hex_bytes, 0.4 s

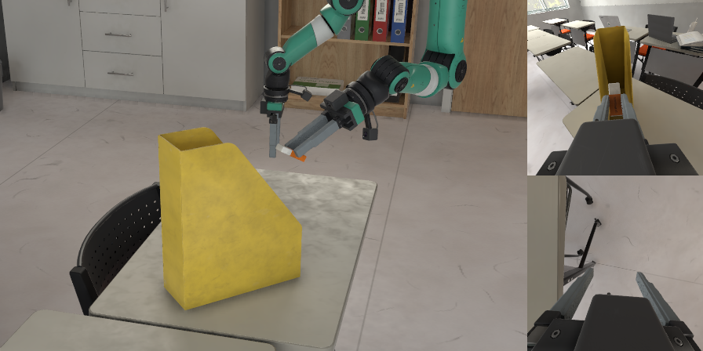R 41 759 2007, -1 100 0, 12 0 99, 80. L 69 526 1389, -76 47 -45, -51 0 86, 21. Base. Camera 1500, 1 39 92, 100 -1 0

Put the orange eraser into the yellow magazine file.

7F47FEA018008008000006418038EE800800800FFF800800800
